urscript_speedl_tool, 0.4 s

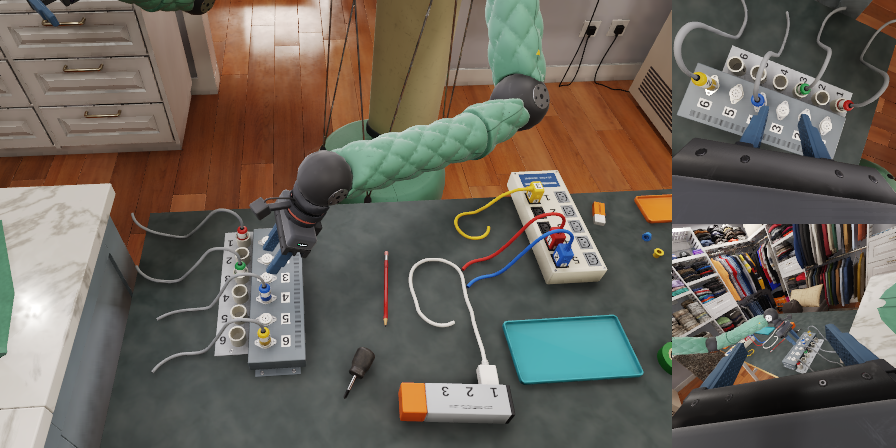R -434 433 858, 68 11 -73, -74 13 -66, 110. L -110 754 548, -47 88 -10, -21 0 98, 42. Camera 855, 1 77 64, 100 -1 0

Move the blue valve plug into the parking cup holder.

speedl(in_tool([-0.002, 0.003, 0.002, 0.00, 0.00, 0.00]), a=5) # right
rq_move(0) # right
speedl(in_tool([0.004, -0.087, 0.072, 0.01, 0.05, 0.01]), a=5) # left
rq_move(157) # left
